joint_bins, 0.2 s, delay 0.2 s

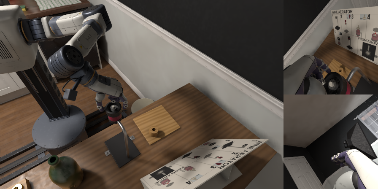R joints 83 16 -50 125 11 -70 129, 469 90 611, 35 94 5, 84 -33 43, 96, tips 15 -12 123, 21 106 124, 4 106 125, -13 107 122, -28 104 102. L joints 120 54 -114 82 70 -101 100, 592 476 313, 1 0 -100, -17 -99 0, 44, tips 15 -6 125, 15 -87 125, 6 -43 74, -9 -40 66, -21 -39 59. Torso joints 644. Camera 962 463 780, -64 21 -74, 29 96 2

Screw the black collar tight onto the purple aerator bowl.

128 128 128 128 128 128 128 255 128 128 128 128 128 128 128 128 128 128 128 128 128 128 128 127 127 128 127 128 127 129 82 128 127 128 128 129 128 128 128 128 128 128 128 128 128 128 128
